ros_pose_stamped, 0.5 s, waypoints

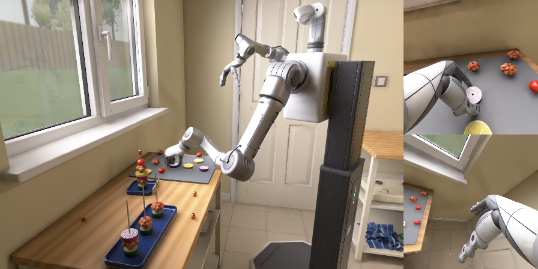R 559 -59 429, 0 0 -100, 100 0 0, 104, tips 9 -10 133, 25 112 135, 7 113 135, -11 113 131. L 618 348 27, 31 -29 -91, -67 -74 0, 30, tips 13 -16 134, 16 -77 135, 7 -47 80, -11 -43 71. Base. Camera -397 1192 536, 67 -70 -26, -73 -69 -1
right_pose: {position: {x: 0.5590, y: -0.0593, z: 0.4294}, orientation: {x: -0.707, y: -0.707, z: 0.001, w: 0.000}}
right_gripper: {position: 0.1037}
right_thumb: {thumb_x: 0.0088, thumb_y: -0.0100, thumb_z: 0.1331}
right_index: {index_x: 0.0249, index_y: 0.1122, index_z: 0.1349}
right_middle: {middle_x: 0.0065, middle_y: 0.1127, middle_z: 0.1353}
right_ring: {ring_x: -0.0114, ring_y: 0.1131, ring_z: 0.1313}
left_pose: {position: {x: 0.6184, y: 0.3485, z: 0.0272}, orientation: {x: 0.912, y: -0.349, z: 0.201, w: 0.080}}
left_gripper: {position: 0.0303}
left_thumb: {thumb_x: 0.0128, thumb_y: -0.0155, thumb_z: 0.1340}
left_index: {index_x: 0.0161, index_y: -0.0771, index_z: 0.1354}
left_middle: {middle_x: 0.0069, middle_y: -0.0469, middle_z: 0.0797}
left_ring: {ring_x: -0.0110, ring_y: -0.0434, ring_z: 0.0709}
base: {forward: 0.0000, left: 0.0000, turn_left: 0.000}

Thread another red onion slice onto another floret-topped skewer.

right_pose: {position: {x: 0.5595, y: -0.0591, z: 0.4293}, orientation: {x: -0.707, y: -0.707, z: 0.002, w: 0.000}}
left_pose: {position: {x: 0.5932, y: 0.3749, z: 0.0838}, orientation: {x: 0.918, y: -0.333, z: 0.203, w: 0.075}}
left_gripper: {position: 0.0121}
left_thumb: {thumb_x: 0.0142, thumb_y: -0.0299, thumb_z: 0.1321}
left_index: {index_x: 0.0177, index_y: -0.0640, index_z: 0.1331}
left_middle: {middle_x: 0.0070, middle_y: -0.0469, middle_z: 0.0735}
left_ring: {ring_x: -0.0110, ring_y: -0.0435, ring_z: 0.0657}
